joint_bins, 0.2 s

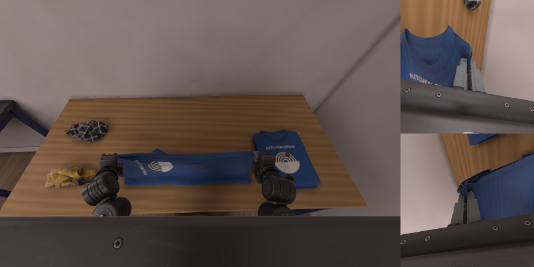R joints -25 -3 -7 134 15 -52 77, 413 -241 1031, 83 -3 -56, -56 1 -83, 3. L joints -16 24 -30 134 71 -52 55, 401 363 1031, 77 31 -56, 61 -10 78, 5. Torso joints 946. Base. Head 0 56. Camera 121 0 1629, 56 0 -83, 0 -100 0

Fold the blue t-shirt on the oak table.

112 134 122 135 129 148 133 3 108 124 133 136 115 152 134 4 128 128 128 128 128 128
